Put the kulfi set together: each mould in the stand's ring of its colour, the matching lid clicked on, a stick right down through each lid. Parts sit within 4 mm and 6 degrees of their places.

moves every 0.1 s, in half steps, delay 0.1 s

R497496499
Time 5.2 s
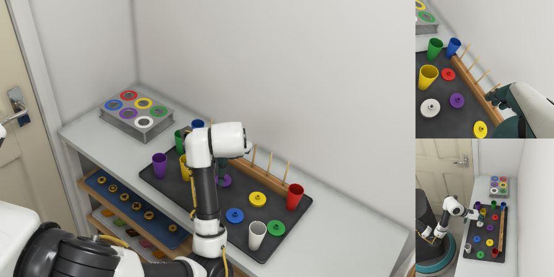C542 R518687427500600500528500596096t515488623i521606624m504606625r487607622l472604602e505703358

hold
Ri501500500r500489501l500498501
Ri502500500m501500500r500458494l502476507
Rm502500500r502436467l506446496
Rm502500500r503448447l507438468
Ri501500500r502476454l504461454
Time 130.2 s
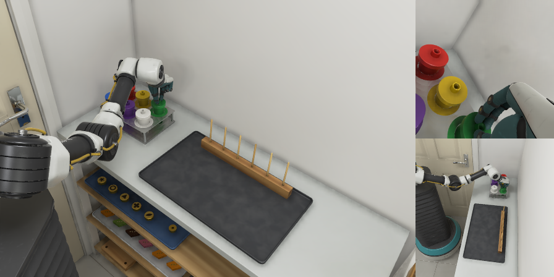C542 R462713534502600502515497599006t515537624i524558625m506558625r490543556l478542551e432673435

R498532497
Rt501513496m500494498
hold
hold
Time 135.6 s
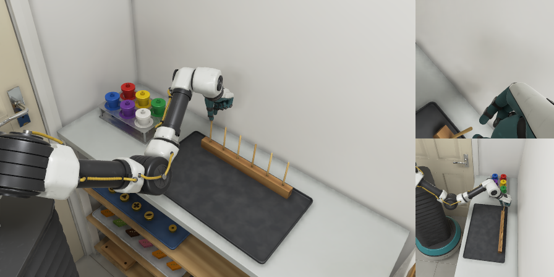C542 R512701499500600500541500591007t515530625i516562626m506544575r490540566l479540559e466680411

R490536504t500502500i500499500
R496528500t500505500i500495500
R496516498
Rt500505500i501495500
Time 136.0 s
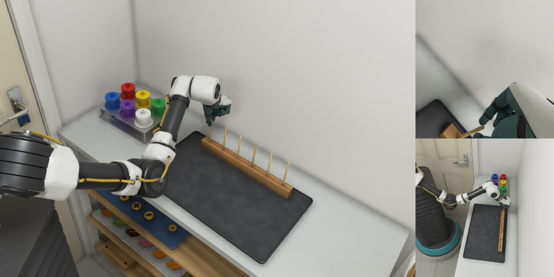C542 R511708500500600500541500591001t515534624i516558626m506544575r490540566l479540559e465682410

R498498497t500505500i501494500
Rt500505500i501495500
Rt500501500
Rt501504498i501495498m500500499
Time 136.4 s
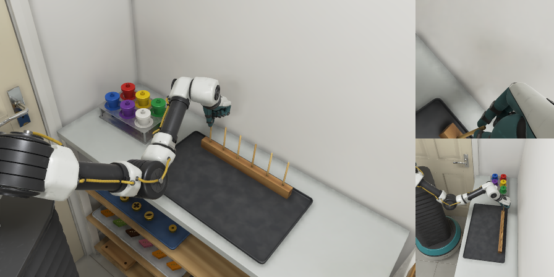C542 R511709500500600500541500591000t515537625i516555626m506544575r490540566l479540559e465682410

R497492499t501509496i501491496m500500497r500500497l500500498
R497474499t501513495i501489495
R497450499t501512496m500500497r500500497l500500497
R496426500502498499500i502489496m500500497r500500497
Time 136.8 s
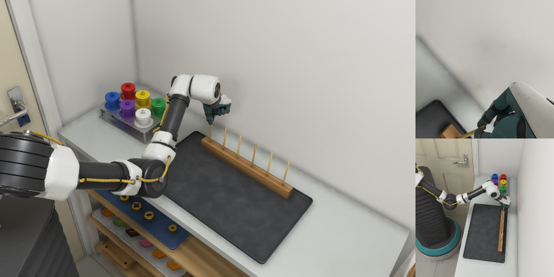C542 R511704500500600500541500591000t515538624i516554625m506544572r490540563l479540557e465680411

R489408502503496501500m500500497r500500497l501501498
R476404511500494500500m500500497r500500497l501501498
R459410526500492500500
R440430540500490500500m500500497r500500497l500500498
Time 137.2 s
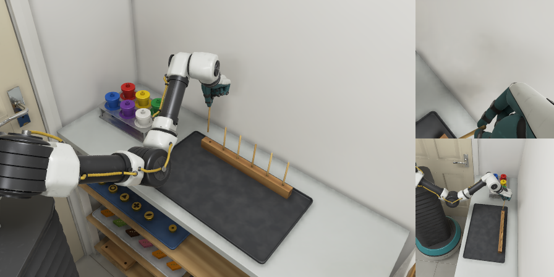C542 R506685503500600501537499593000t515538624i516554625m506544568r490540560l479541554e465674418

R427446549500488500500
R420462553500486500500m500500497r500501498l500500498
R418476554500488500500
R416486554500488500500m500500497r499501499l500501498
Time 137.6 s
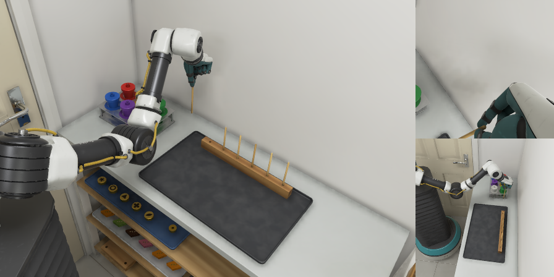C542 R492677514500600501529499596000t515538624i516554625m506544566r491540558l479541553e456670428

R414492555500488500500
R413496557500488500500m500501498r499501499
R415498556500490500500
R428500548500492500500
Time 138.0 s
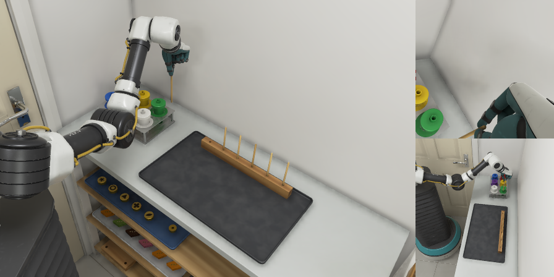C542 R472676528500600500519500598000t515538624i516554625m506545563r490541557l478541551e440663439

R441504538502494499500r500502499
R460506523502496499500
R477504512
R490502504
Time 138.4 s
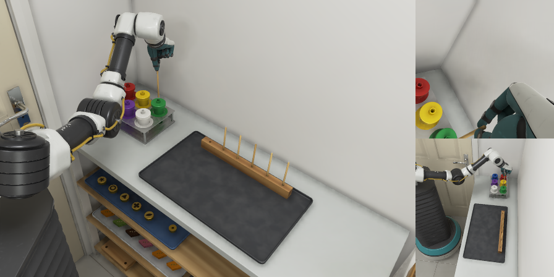C542 R463678534500600500516500599000t515538624i516554625m506545563r490543556l478541551e434661442

hold
hold
hold
R498506497507498500500
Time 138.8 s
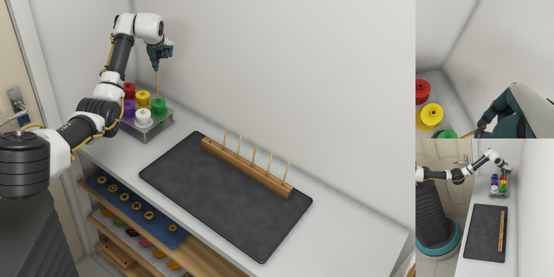C542 R462678535500600500516500599000t515538624i516554625m506545563r490543556l478541551e434661442

R500514496512498500500
R500516496507500500500
R499508498
R496508498
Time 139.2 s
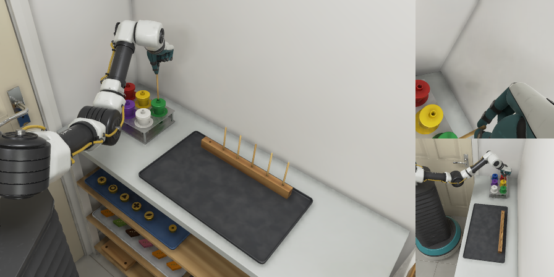C542 R463682535500600505516495599000t515538624i516554625m506545563r490543556l478541551e434666440

R496508498
hold
hold
Rt503511497
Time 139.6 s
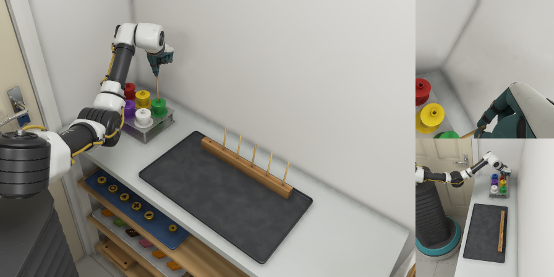C542 R463683535500600505516495599000t515538624i516554625m506545563r490543556l478541551e434666439

hold
R498498497
R499514498
R497536499
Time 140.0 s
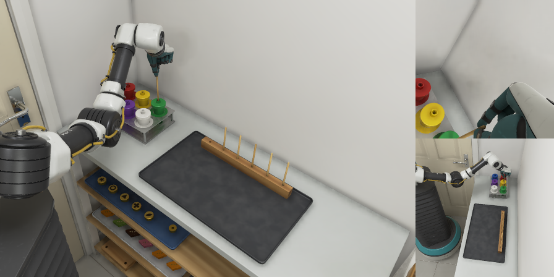C542 R463685535500600505516495599000t516538624i516554626m506545563r490543556l478541551e434667439

R496558498
R496574498
R497570499
R497558499
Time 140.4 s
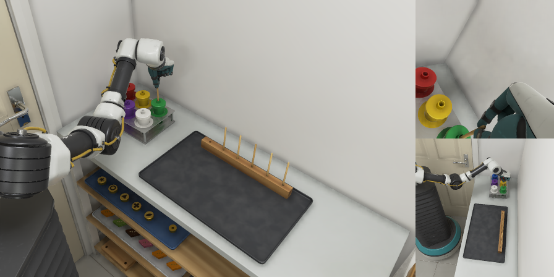C542 R463700535500600505516495599000t516538624i516554626m506545563r490543556l478541551e433672436

R498542497
R498528497t501508497i501492497
R499510498t500503499i500497499
R498502497t500499500i500501500
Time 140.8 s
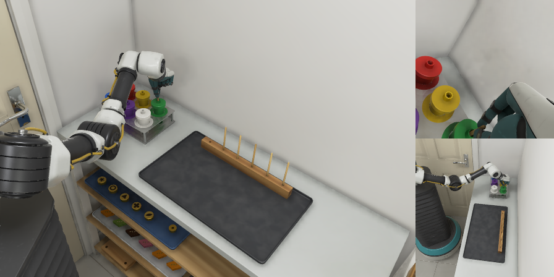C542 R463707535500600505516495599000t516538624i516554626m506545563r490543556l478541551e433674435

Rt500497500i500503500
Rt501495500i500505500
R497496499t500493500i499508500m500498503r500498503l500500503
Rt500495500i499506500m500499507r500498506l500499503
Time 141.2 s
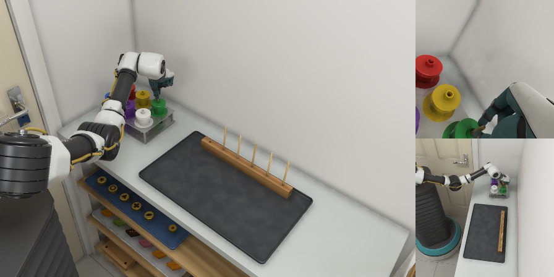C542 R463707535500600505516495599004t516533624i516559626m506544563r490543556l478541551e433674434

Rt499498500m500499505r500499504l501498506
R498480497m500500503r500500503l500499504
R498456497497500499500m500500502r500500502l500500503
R518442484493504500500m500500502l500500502
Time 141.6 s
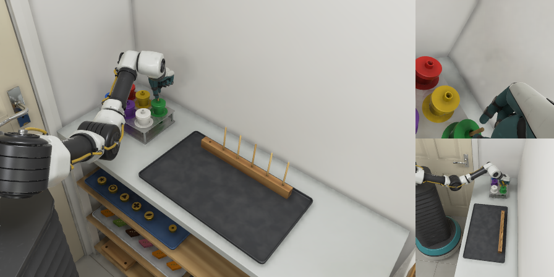C542 R463703535500600504516496599007t515531624i515563626m506543569r490541562l478540557e433673435

R544440465493510500500m500500502r500500502
R566454447496512500500m500500502r500500502
R578470436497514499500m500500502r500500502l500500501
R584484435497516499500m500500502r500500502
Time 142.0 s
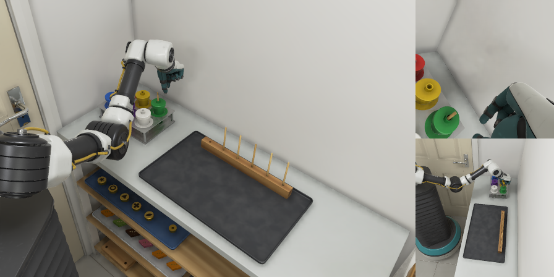C542 R476694524500600501524499597007t515531624i515563626m506543571r490541564l478540558e442674432

R584490435498516501500m500500502
R584492435500516500500m500500502r500499501l501499501
R581494434500516500500r500499501
R581496434500516500500
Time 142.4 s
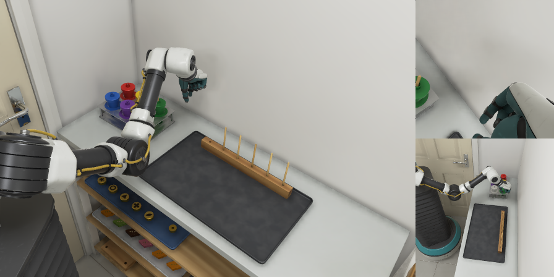C542 R495693510500600501536500593007t515531624i515563626m506543573r490540566l479539559e455678422

R583498433500516500500
R584500435500516500500
R582504436500514500500
R572512442500512500500
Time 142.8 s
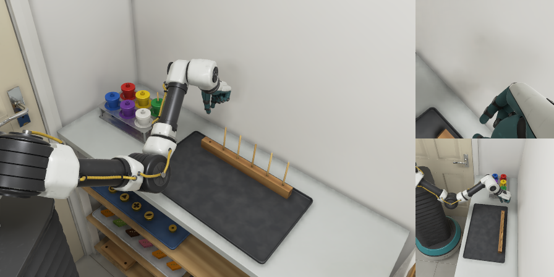C542 R514694496500600501547500588007t515531624i515563626m506543574r490540566l479539560e470678409

R558520454500510500500
R536524468499508498500
R517520482
R504512495500502500500
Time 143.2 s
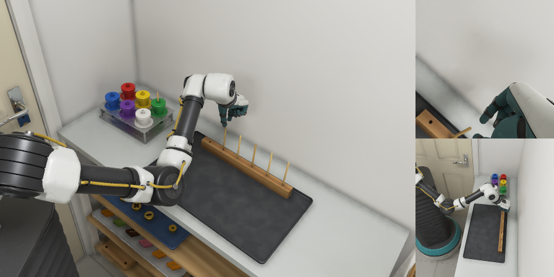C542 R523699489500600500552500586007t515531624i515563626m506543574r490540566l479539560e475678401

R499502498
hold
hold
R492510505
R489524512t500501500i500499500
